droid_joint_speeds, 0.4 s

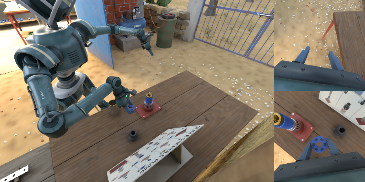R joints 62 48 -72 115 -128 84 60, 475 -182 135, 37 2 -93, 6 -100 1, 48. L joints 57 70 -57 100 -124 74 53, 533 440 196, 47 20 -86, 40 -91 1, 64. Torso joints 439. Base. Camera 603 -638 725, -14 71 -69, 98 18 -1

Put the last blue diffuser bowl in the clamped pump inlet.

[0.29, -0.57, 0.03, -0.48, 0.17, 0.12, -0.37, 0.65, 0.00, 0.00, 0.00, 0.00, 0.00, 0.00, 0.00, 0.42, 0.000, 0.000, 0.000, 0.000]
